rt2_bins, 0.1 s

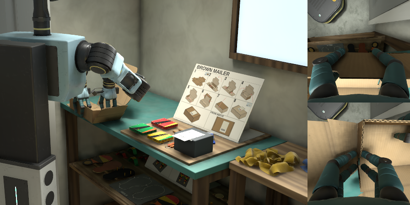R 516 -34 901, 8 11 -99, 60 79 14, 7, tips 19 -12 131, 19 12 131, -19 12 131, -19 -11 131. L 553 132 867, 2 -1 -100, 61 80 0, 60, tips 18 38 132, 19 -38 131, -19 -38 131, -19 38 131. Base. Camera -1336 -968 1561, 90 34 -28, 35 -93 2

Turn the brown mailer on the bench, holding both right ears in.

0 128 128 128 128 128 128 255 128 130 128 128 128 128 128 127 128 128 129 128 128 128 128 128 128 128 118 128 128 128 128 128 128 128 128 128 128 128 128 128 128 128
